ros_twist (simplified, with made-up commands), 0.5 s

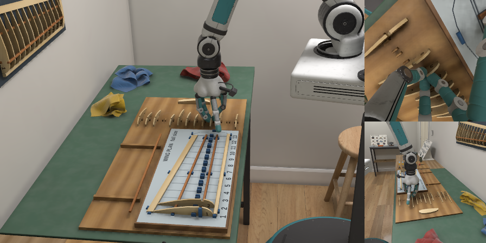R 439 124 38, 0 0 -100, 98 22 0, 3, tips 0 -9 147, 113 -36 129, 7 8 148, -6 7 149, -109 -35 133. Base. Camera -86 1622 840, 34 -82 -46, -93 -36 -5

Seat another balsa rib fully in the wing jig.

twist: {linear: {x: 0.000, y: 0.004, z: 0.068}, angular: {x: 0.00, y: 0.00, z: 0.05}}
gripper: {position: 0.000}
thumb: {thumb_x: 0.000, thumb_y: 0.005, thumb_z: -0.002}
index: {index_x: -0.020, index_y: 0.007, index_z: 0.016}
middle: {middle_x: -0.005, middle_y: -0.005, middle_z: -0.002}
ring: {ring_x: 0.004, ring_y: -0.005, ring_z: -0.003}
little: {little_x: 0.020, little_y: 0.006, little_z: 0.017}
cmd_vel: {linear: {x: 0.000, y: 0.000}, angular: {z: 0.000}}
